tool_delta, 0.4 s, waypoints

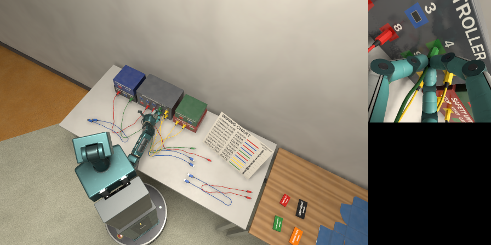R -79 1535 888, 44 34 83, 85 -47 -26, 5, tips 0 -11 151, 8 5 150, -10 6 151. Base. Camera 2449, 7 88 47, 100 -8 0

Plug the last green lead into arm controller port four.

R503502500500500500495t500505498i495497498m506497497 B500500500
